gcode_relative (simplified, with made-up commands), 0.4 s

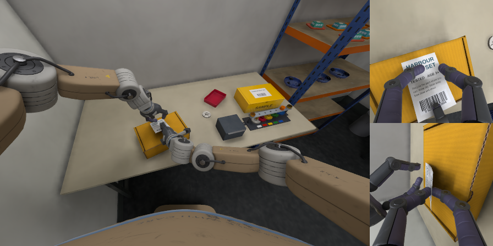R 470 105 128, 74 41 -54, -47 -26 -84, 0, tips 0 -7 146, 0 6 146. L 543 132 124, 36 -14 -92, 23 -94 24, 24, tips 0 21 146, 0 -20 147. Base. Head 0 52. Camera 94 0 660, 62 0 -79, 0 -100 0

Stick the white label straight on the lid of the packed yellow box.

T1 G91 G1 X-4.5 Y-0.8 Z-10.9 A-1.3 B2.4 C0.0 S0.0
T2 G91 G1 X-0.2 Y1.0 Z-19.9 A0.0 B0.0 C0.0 S23.6
